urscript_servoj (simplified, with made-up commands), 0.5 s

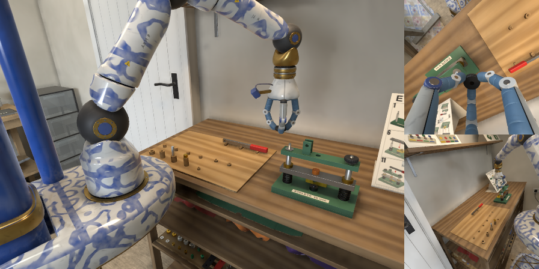R joints 17 28 -7 91 4 61 -60, 516 -183 197, 1 0 -100, 81 58 1, 25, tips 0 -21 146, 18 10 146, -17 10 146. Torso joints 534. Base. Camera -104 -559 464, 59 72 -38, 76 -65 -6
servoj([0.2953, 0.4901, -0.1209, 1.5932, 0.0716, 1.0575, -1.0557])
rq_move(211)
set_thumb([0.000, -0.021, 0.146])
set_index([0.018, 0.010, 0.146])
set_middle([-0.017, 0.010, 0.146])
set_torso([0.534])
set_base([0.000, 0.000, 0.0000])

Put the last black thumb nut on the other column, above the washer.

servoj([0.4098, 0.5267, -0.0631, 1.5627, 0.0316, 1.0524, -1.6172])
rq_move(237)
set_thumb([0.000, -0.007, 0.140])
set_index([0.000, 0.000, 0.137])
set_middle([0.001, 0.000, 0.136])
set_torso([0.535])
set_base([0.000, 0.000, 0.0001])
